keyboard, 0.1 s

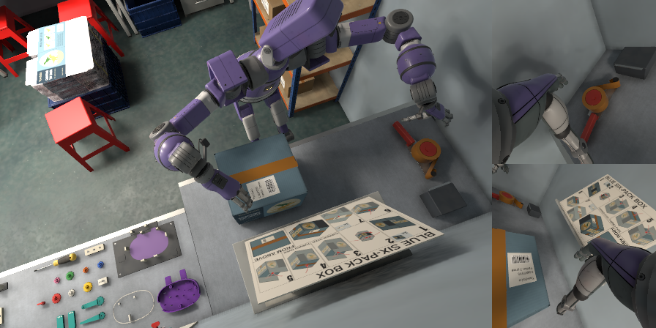R -106 874 210, 8 98 -16, 88 -15 -44, 96, tips 15 -12 123, 21 104 125, 4 107 125, -13 106 122. L 652 1073 548, -4 100 2, -99 -4 13, 96, tips 16 37 106, 21 -129 107, 4 -131 108, -13 -131 105. Base. Camera 2097, -7 94 34, 100 8 0

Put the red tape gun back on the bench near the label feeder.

esc
